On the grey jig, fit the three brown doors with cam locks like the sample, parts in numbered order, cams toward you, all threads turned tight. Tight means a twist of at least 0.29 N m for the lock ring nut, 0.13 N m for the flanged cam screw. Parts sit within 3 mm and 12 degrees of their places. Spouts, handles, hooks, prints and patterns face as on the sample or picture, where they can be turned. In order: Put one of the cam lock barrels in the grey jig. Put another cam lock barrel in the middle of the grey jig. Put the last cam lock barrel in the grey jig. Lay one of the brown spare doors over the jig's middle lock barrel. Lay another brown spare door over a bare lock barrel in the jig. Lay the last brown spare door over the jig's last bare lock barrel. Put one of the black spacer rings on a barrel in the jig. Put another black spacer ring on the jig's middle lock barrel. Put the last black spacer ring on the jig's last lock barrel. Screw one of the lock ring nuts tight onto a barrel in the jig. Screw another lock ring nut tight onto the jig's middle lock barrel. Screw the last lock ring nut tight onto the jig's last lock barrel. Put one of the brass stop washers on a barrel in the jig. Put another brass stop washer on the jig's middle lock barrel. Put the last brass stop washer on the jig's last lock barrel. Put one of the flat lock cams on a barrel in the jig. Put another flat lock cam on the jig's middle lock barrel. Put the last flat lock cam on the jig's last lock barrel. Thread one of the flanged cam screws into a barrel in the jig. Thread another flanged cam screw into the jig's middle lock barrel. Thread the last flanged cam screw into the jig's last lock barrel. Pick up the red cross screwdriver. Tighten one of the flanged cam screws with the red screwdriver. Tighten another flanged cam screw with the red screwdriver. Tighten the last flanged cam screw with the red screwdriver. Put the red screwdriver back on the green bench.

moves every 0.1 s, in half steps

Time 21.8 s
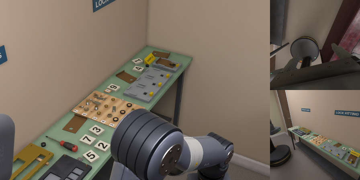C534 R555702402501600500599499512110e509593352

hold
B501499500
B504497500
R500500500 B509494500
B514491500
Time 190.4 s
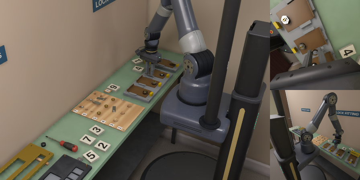C534 R528738645498600494418502557021e546604614

R583502544498428504500
R568502537498438504500
R559504531497448502500
R540508521498464501500
R521512512500478500500
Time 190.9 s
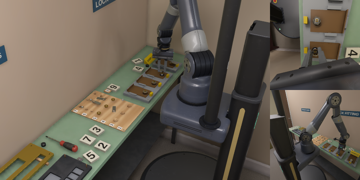C534 R544740653499600491401500514021e556606621

R508508504500488500500
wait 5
R499500498
hold
hold
hold
R500500497
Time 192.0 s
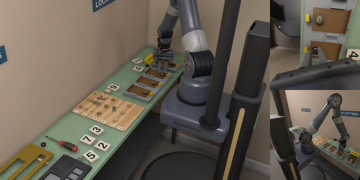C534 R544741653499600491401500511021e556607623

R500504497
R499508498
R500510500
R500508500
R500508500
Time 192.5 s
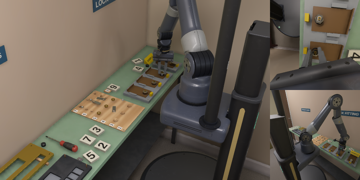C534 R544743653499600491401500511021e556608624

R502508499
R502508499
R500508500
R500508500
R500500500
hold
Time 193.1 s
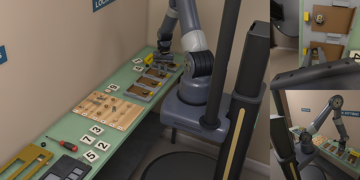C534 R544745653499600491401500511021e555610625

hold
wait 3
R500500500500500500511
hold
hold
R500498497501500502500
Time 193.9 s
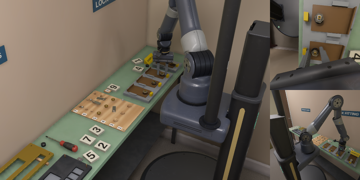C534 R544745653499600491401500511032e555610625

hold
hold
R502500503509500499500
R503500508518500497500
R502498506513500498500
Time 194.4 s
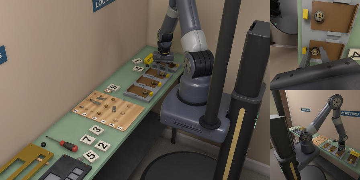C534 R544745654500600499401500511032e555609624

R500498503504500499500
hold
hold
R500500500500500500468
hold
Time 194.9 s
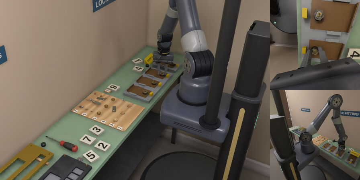C534 R544745655500600500401500511022e555608624

hold
hold
R502500499500508500500
R502500499500544500500
R502502499502582499500
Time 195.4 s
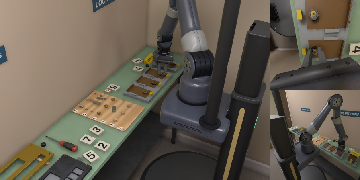C534 R544745655500600500405500532021e555608624

R502502499500602497500
R502502499499606498500
R500502500500606500500
R499502498500604500500
R499502498499606498500
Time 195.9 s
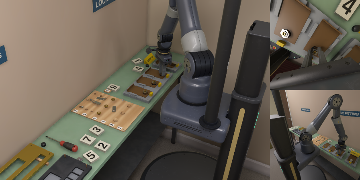C534 R544745655500600500474500597021e555608624

R500502500499606498500
R500502500500604500500
R500502500502606499500
R500502500502606499500
R500502500500604500500
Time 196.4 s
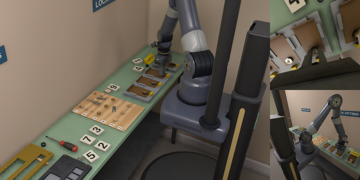C534 R544745655500600500566500575021e555608624

R500502500500606500500
R500502500500606500500
R500502500500606500500
R500502500500604500500
R500502500499604498500
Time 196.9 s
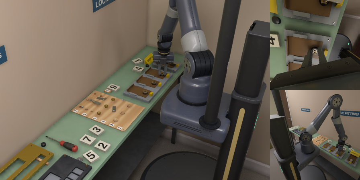C534 R544745655500600500599500486021e555608624

R500502500499604498500
R500502500500606500500
R500502500502606499500
R502502499502606499500
R502502499500606500500
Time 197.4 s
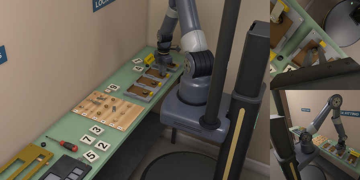C534 R544745655500600500543500409021e555608624

R502502499500606500500
R502502499499604498500
R502502499499604498500
R502502499500606500500
R502502499502604499500
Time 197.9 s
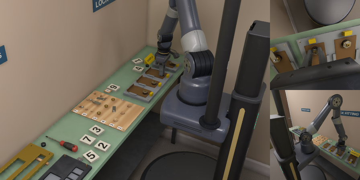C534 R544745655499600500449500414021e555608624

R502502499499600498500
R502502499499564498500
R502502499500522500500
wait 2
R500500500
hold
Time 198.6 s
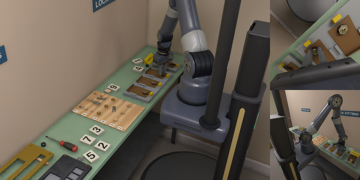C534 R544745655500600500421500439021e555608624

hold
hold
R500500500500500500511
hold
hold
hold
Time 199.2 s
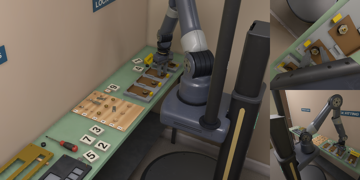C534 R544745655500600500421500439032e555609624

R502498499500482500500
R500498497500438500500
R500498497500398500500
R502500499501384502500
R500500500500384503500
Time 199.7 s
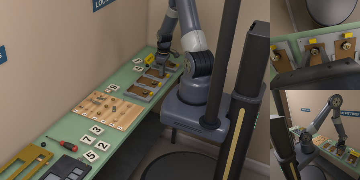C534 R544745655500600500473500404032e555608624

R500498500498384501500
R500498500500382500500
R502500499501382502500
R502500499500384500500
R500500500500384500500
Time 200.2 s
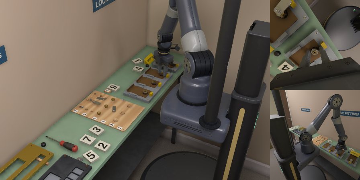C534 R544745655500600500573500431032e555608624

R499500498498384501500
R500498500498384501500
R500498500501386502500
R502500499501382502500
R502500499500382500500
